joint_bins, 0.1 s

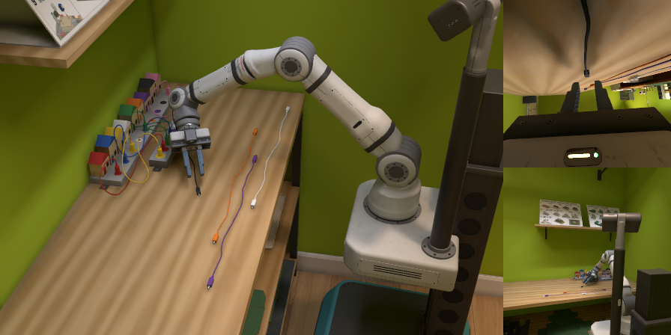R joints 1 43 81 46 91 46, 602 150 42, -39 73 -57, -88 -47 -1, 25. Torso joints 356. Base. Camera 44 1519 1080, 23 -79 -57, -96 -27 -1

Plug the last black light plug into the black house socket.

125 127 132 130 124 127 45 128 128 128 128
